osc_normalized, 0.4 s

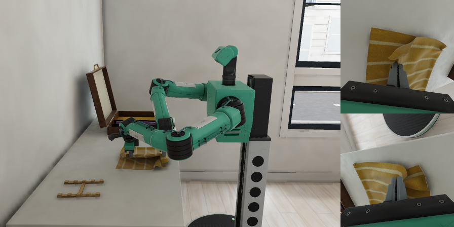R 407 152 70, 0 -45 -89, 0 89 -45, 2. L 583 156 67, 1 -47 -88, 0 -88 47, 2. Base. Camera 405 1667 686, -2 -97 -25, -100 1 2

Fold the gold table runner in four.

[-0.002, 0.014, -0.013, -0.007, 0.005, 0.000, 0.95, -0.003, 0.017, -0.015, -0.005, 0.003, 0.000, 0.95, 0.000, 0.000, 0.000]
